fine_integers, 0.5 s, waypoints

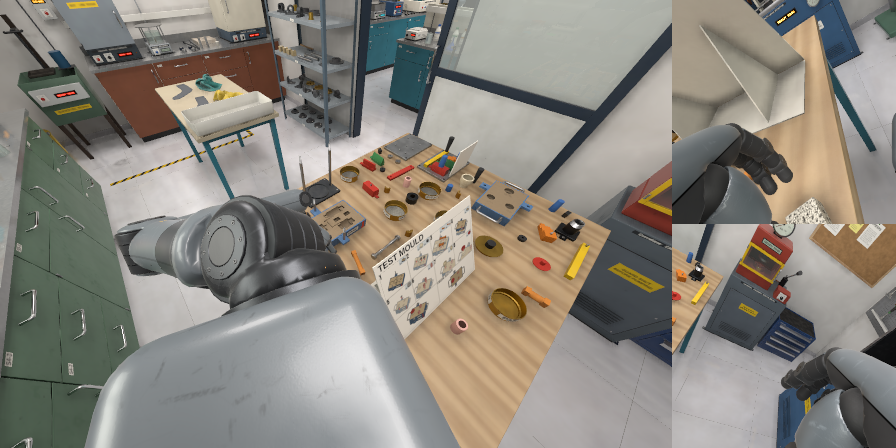R 398 -312 1359, 0 0 -100, 100 0 0, 96, tips 17 -13 122, 29 106 123, 6 107 125, -18 107 121. L 169 498 914, 1 0 -100, -70 72 -1, 55, tips 17 -11 124, 27 -83 125, 6 -82 124, -13 -40 66. Base. Head 70 50. Camera 77 72 1598, 22 60 -77, 94 -35 0
39772,-31240,135886,-22192,-22210,-8,9600,1684,-1270,12194,2906,10597,12349,560,10701,12461,-1797,10680,12108,16885,49826,91444,-11773,29059,-55,5476,1685,-1123,12371,2681,-8261,12481,560,-8236,12436,-1312,-4035,6633,0,0,0,12154,8738

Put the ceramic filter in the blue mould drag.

39793,-31180,135850,-22198,-22211,-7,9600,1682,-1267,12195,2905,10593,12350,560,10697,12462,-1797,10676,12109,16963,49898,87575,-11843,28987,145,5461,1606,-1173,12368,2654,-8283,12481,560,-8304,12439,-1293,-4039,6642,-5,1,8,12149,8738
